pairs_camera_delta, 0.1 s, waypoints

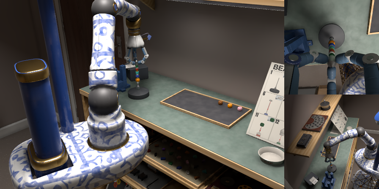R -28 -155 1578, 6 91 42, 16 41 -90, 17, tips 0 -16 133, 14 9 133, -14 8 133. Base. Camera 694, -5 -91 -42

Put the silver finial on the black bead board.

position x=+0 y=+1 z=+0 grip=-17 thumb thumb_x=+0 thumb_y=+1 thumb_z=-1 index index_x=-2 index_y=-1 index_z=+0 middle middle_x=+4 middle_y=-3 middle_z=+0 | base forward=+0 left=+0 turn_left=+0.0
